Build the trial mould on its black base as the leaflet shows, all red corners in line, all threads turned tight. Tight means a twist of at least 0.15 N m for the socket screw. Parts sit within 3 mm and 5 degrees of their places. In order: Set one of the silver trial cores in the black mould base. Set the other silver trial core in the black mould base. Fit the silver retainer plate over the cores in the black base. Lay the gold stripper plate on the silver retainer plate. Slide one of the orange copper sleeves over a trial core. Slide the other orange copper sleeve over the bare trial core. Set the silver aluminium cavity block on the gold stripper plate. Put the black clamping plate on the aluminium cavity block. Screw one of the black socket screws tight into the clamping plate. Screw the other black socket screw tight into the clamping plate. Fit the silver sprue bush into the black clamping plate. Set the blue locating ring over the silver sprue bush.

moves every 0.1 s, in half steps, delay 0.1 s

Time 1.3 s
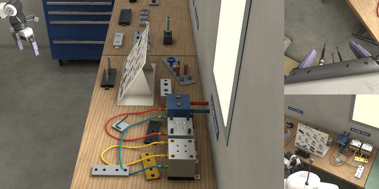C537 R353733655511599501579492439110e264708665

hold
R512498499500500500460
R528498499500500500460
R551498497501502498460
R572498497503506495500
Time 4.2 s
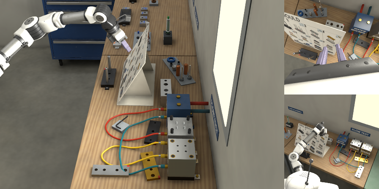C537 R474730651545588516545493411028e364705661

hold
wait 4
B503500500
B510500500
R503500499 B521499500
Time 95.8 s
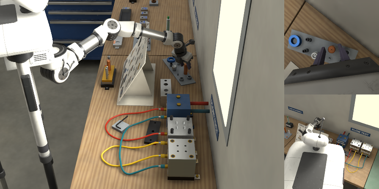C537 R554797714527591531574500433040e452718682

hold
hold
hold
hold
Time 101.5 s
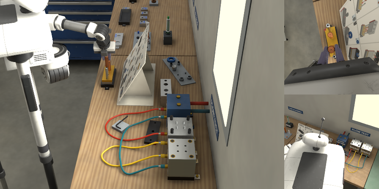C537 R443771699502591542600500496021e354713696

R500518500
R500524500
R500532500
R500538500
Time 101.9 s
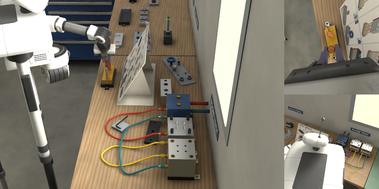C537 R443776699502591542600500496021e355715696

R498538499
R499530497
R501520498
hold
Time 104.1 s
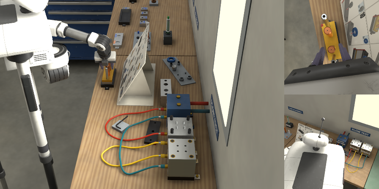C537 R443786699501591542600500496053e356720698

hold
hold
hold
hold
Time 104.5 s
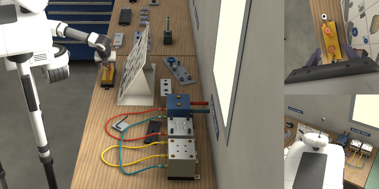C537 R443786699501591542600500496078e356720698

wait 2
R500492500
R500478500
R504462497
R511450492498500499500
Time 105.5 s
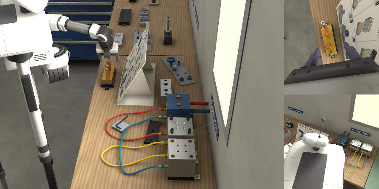C537 R448771696503592539600499496078e360713698

R581414452484502483500
R587416451483504477500
R590418450483506476500
R594420450487504477500
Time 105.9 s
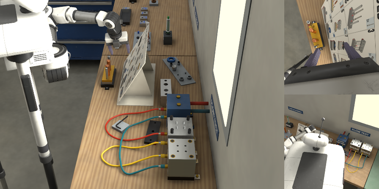C537 R465753686514595528599486495078e373708701

R598428452490504481500
R602436452491502486500
R608450453492502494500
R612468455494500499500e620474482
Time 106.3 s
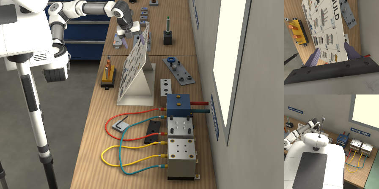C537 R485737675528594520596473494078e390703701

R611496457492500507500
R607524459491500518500
R591554464489500526500
R569584471488500527500
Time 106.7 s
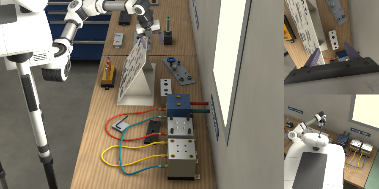C537 R509735666522597513598478495078e417699696

R547608479487500525500
R528622485486500522500
R516624490489500517500
R510620494492500507500e520568508
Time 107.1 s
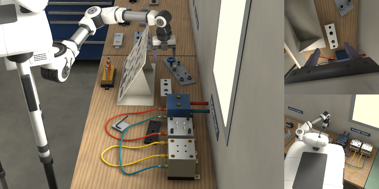C537 R520756661503600504600497497078e435708691

R505606496495500502500e511562510
R501588498e504550509
R501564498
R501546498
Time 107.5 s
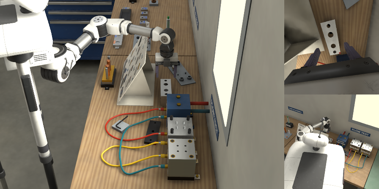C537 R521778660499600499600501497078e438720693

R500530500
R500516500
R499506502
hold
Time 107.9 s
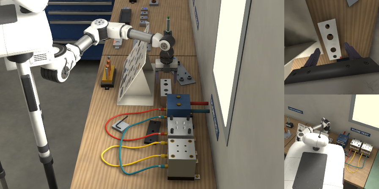C537 R522785659499600499600500497078e438724693

hold
hold
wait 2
Re502484496
Re499458493
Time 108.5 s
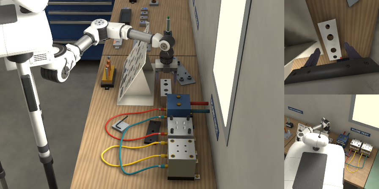C537 R521786660500600499600500497078e438724693

Re501434485
R500500500e504430480
Re503434477
Re505436473
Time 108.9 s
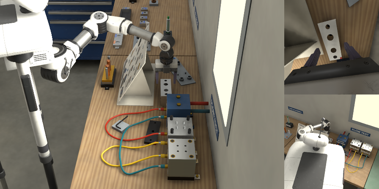C537 R522786660499600500600501497078e438713691

Re507438470
Re505458478
hold
hold
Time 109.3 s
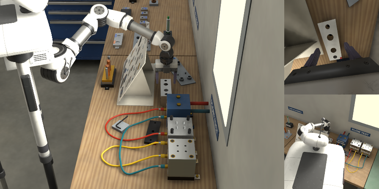C537 R522786659500600500600500497078e439701685

R500512500
R501522498e505522507
R501530498e505532512
R501528498e505532512
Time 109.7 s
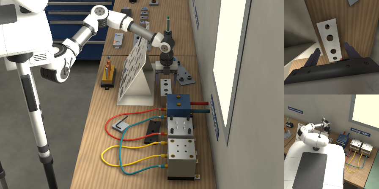C537 R522789659500600500600500497078e440702686

R501524498
R500520500
R500518500
R500518500
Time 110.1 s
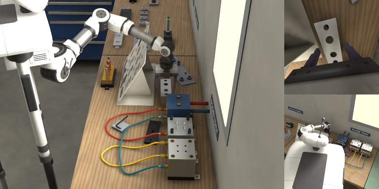C537 R522794659500600500600500497078e441707687

R500520500
R500520500
R500518500
R500514500
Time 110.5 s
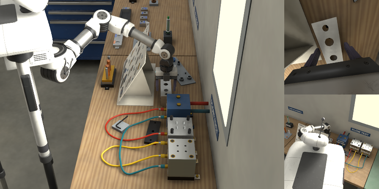C537 R522798659499600500600500497078e442709688

R500508500
R500504500
hold
hold
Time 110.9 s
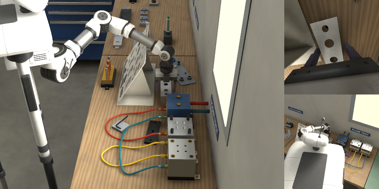C537 R522799659500600500600500497078e442710688

R500500500500500500460
R500500500500500500460
R500500500500500500460
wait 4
R500500500500500500460
R500500500500500500490
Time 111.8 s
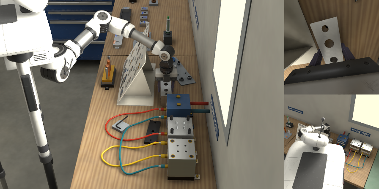C537 R522799659500600500600500497056e442710688

R500500500500500500490
R500500500500500500490
hold
R500498500
R500486500500502500500
R500472500500506500500
R504446502500514500500
R504424505500522500500
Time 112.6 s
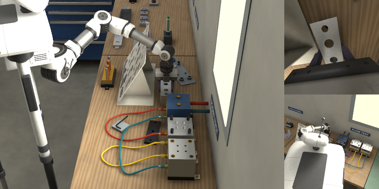C537 R522798659499600499600501495056e442710688

R509400514501532498500e485482503
R512390520501542498500e485496508
R516382529500550500500e490490502
R519380533500556500500e499492497
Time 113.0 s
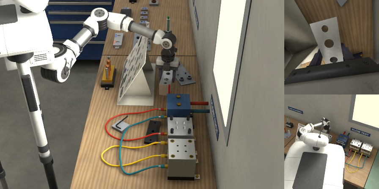C537 R524781662499600500596501472056e439707688

R520376540499562497500e505494496
R517380545499566497500e507488490
R514386550500566500500e508480484
R510388550501566498500e510472481
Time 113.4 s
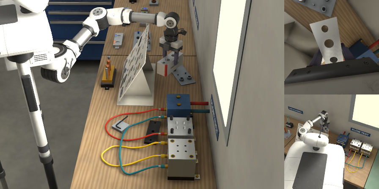C537 R527757670499600499574500433056e439705687

R501394555501568498500e505470482
R489400560501568498500e498472486
R467414562500568500500e479474498
R445428562500568500500
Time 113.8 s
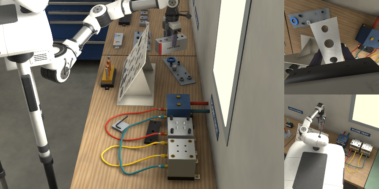C537 R528736682499600499533499406056e441700684

R424448559500566500500
R410466552501566498500
R400482545501568498500e403494544
R396490536500568500500e398498539
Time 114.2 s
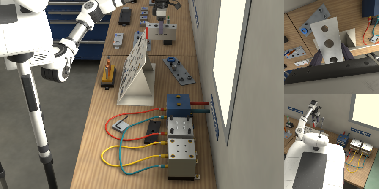C537 R513726694500600499484499401056e428697690

R392494529499568502500e398506535
R390496524499568502500e394516530
R388500520500566500500e394522526
R388504516500564500500e396528522
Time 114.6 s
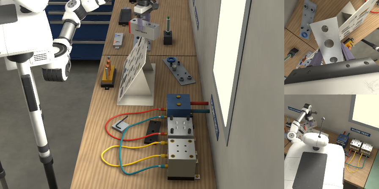C537 R491726701500600499438499422056e407699698

R400520511500560500500e399522512
R416544506499556502500e407518505
R438572501499554502500e421526504
R455588499499554502500e438538506
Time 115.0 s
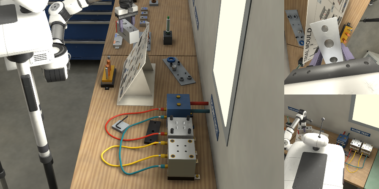C537 R470732704500600499410500456056e385704701

R473590499500548500500e456528502
R485580499498540499500e470520500
R492560498500530500500e485522503
R495546497499522502500e490526506
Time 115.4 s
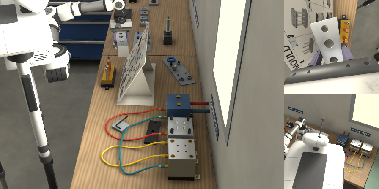C537 R463752704500600499400500491056e375711702

R498530499500514500500e497520505
R498518499500510500500e496512503
R498506499500506500500e497506501
R498500499e500502500
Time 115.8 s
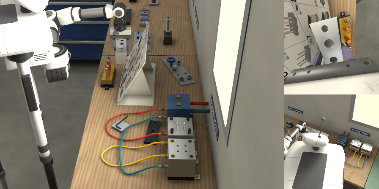C537 R463762704500600499400500503056e374716703

Re500498500
hold
hold
hold
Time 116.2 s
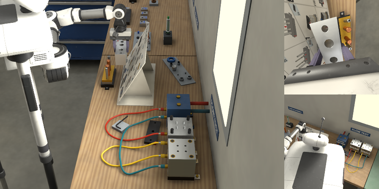C537 R463763704500600499400500504056e374716703

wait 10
R498490499
hold
hold
R485490499
R468490501
R446490503
R433490503
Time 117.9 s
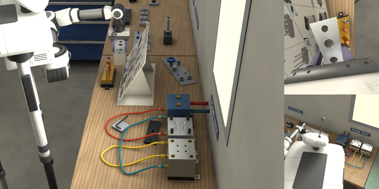C537 R460763704500600499400500504056e371716702

R434490501
R445490501
R461490502
R472492501
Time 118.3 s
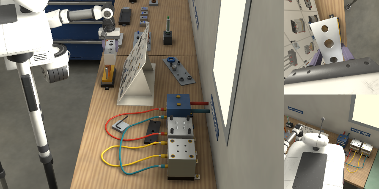C537 R447762704500600499400500504056e358718699

R484490501
R491490500500502500500
R496494500
R498502499
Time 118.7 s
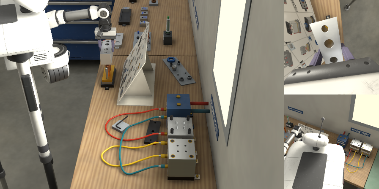C537 R443762705500600499400500505056e355718697

R498522499
R498544499
R498560499
R500556500
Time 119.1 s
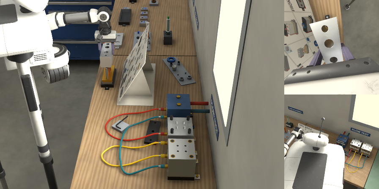C537 R443769705500600499400500505056e354722698

R498534499
R499506497
hold
hold
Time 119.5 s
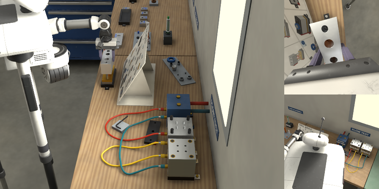C537 R443778705500600499400500505056e353726698

R498502499
R498516499
R498524499
R498522499
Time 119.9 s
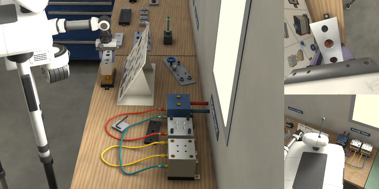C537 R443780705500600499400500505056e353727698

R500518500
R500512500
R498508499
R498504499
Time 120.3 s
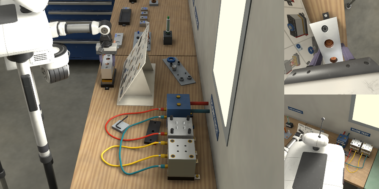C537 R443786705500600499400500505056e353730698

hold
R500494500
hold
hold
R498500499500500500520
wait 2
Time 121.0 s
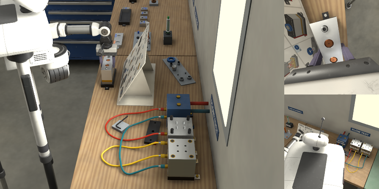C537 R443788705500600499400500505056e353731698

hold
hold
hold
hold
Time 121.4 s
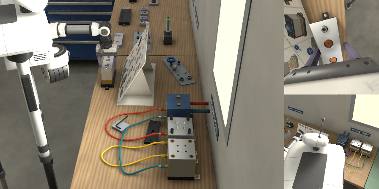C537 R443788705500600499400500505076e353731698

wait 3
R500492500
R500478500
R501462498
R503446495
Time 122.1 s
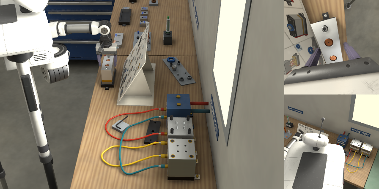C537 R443785705500600499400500505076e353730698

R511440479
R523442456
R535452428
R547458407
